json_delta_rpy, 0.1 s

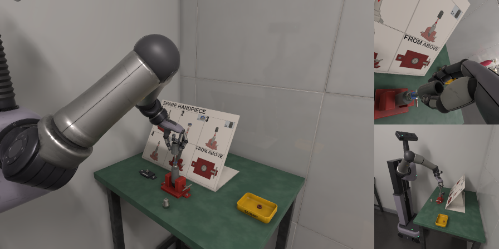R 480 -107 177, 0 0 -100, 73 -68 0, 19, tips 13 23 104, 20 55 105, 5 55 105, -8 36 47. Camera -43 -605 509, 72 61 -32, 65 -76 1

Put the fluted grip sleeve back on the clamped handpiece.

{"arm": {"position": {"x": 0.0, "y": -0.1, "z": -7.7}, "grip": 0.05}}
